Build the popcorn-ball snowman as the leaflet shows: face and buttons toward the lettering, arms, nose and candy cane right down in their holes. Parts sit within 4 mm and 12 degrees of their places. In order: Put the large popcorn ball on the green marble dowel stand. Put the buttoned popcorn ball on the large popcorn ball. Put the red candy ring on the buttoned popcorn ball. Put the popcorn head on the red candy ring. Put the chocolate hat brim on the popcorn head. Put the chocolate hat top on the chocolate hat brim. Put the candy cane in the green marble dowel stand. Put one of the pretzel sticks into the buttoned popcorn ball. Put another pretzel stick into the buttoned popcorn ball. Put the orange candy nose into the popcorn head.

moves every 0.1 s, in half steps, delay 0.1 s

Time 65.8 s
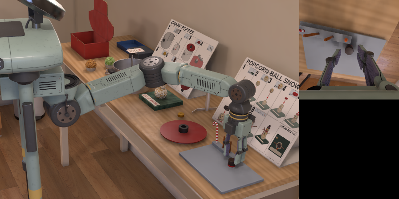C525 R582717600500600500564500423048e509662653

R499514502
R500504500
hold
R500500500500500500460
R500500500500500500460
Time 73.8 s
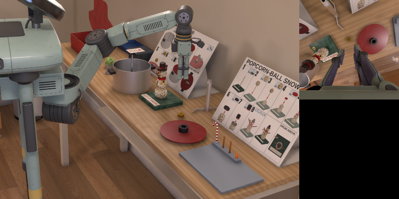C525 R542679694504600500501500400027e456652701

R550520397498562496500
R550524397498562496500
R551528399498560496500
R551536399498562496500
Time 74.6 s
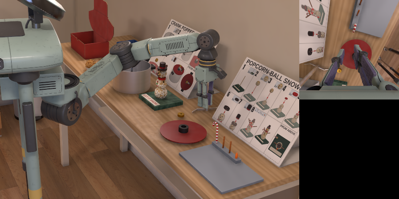C525 R563691652505600493424500435027e482660690

R534520436498526496500
R518510464499514497500
R506504487500506500500
hold
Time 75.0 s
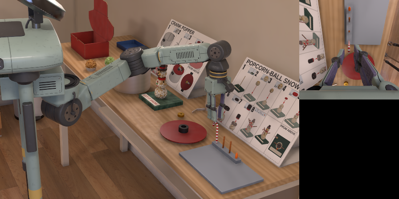C525 R570696638505599491412500452027e491663683

hold
hold
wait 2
R504522498
R505544496
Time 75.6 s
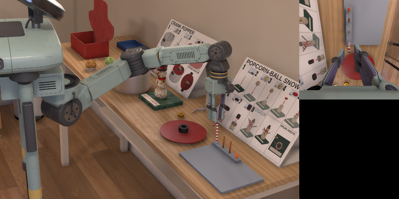C525 R570696638504599491412500453027e491663682

R505550496
R502536497
R501518498
hold
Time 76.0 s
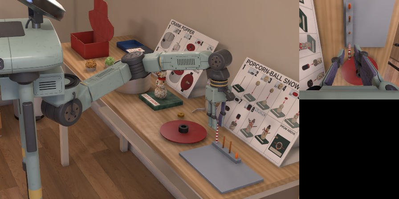C525 R571704637504599491412499453027e491667683

hold
R500500500501500498473
hold
hold
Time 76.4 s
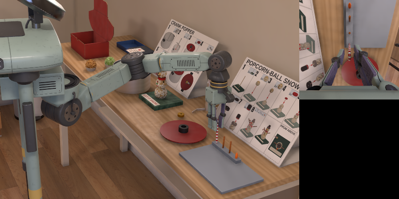C525 R571705637505599491412500453026e491667684

hold
hold
hold
hold
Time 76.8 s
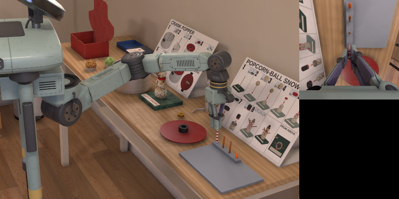C525 R571705637505599491412500453007e491667684

hold
hold
hold
R499482502
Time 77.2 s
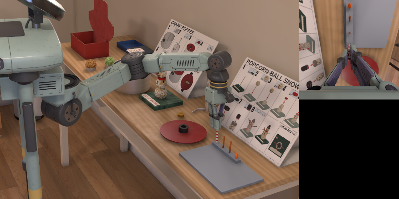C525 R571705637505599491412500453006e491667684

R498464503
R494458520
R488464540
R480464568e465476525
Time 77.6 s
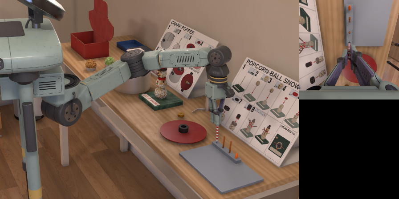C525 R571699638505599491412501453006e490665683

R475460586e453464529
R470458598502498501500
R469462604
R468470605503500502500
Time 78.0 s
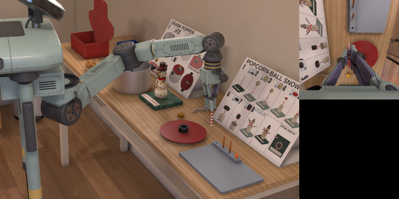C525 R566691655505599492412501452006e481659689

R467476610
R467486607
R467494610503498502500
R467506607
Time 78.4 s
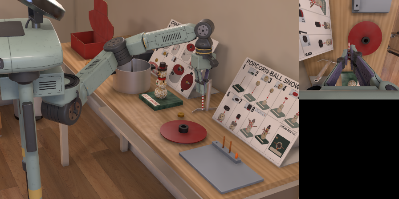C525 R559686678505600493412501452006e472657695

R466514609504500500500
R464522610
R466524611504500500500
R469528606
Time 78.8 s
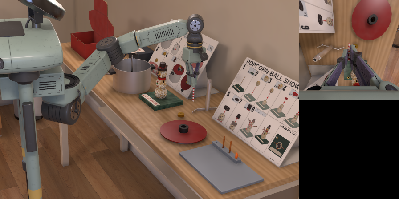C525 R552688701504600495412501452006e464659700

R468526605
R466524609504498500500
R466518609
R460516605
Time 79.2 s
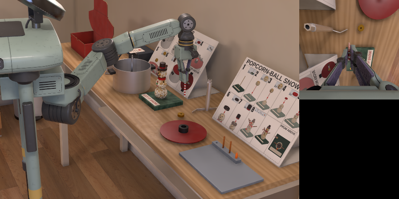C525 R545694723504600496412501452006e460662703

R453516603
R440518592504500500500
R432520580
R435520560
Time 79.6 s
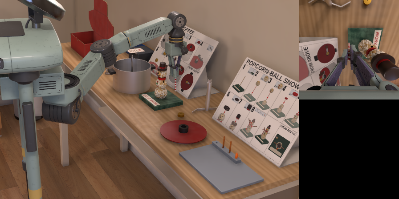C525 R535697745504600497413502451006e457663704

R445518541
R467510522
R485504509
hold
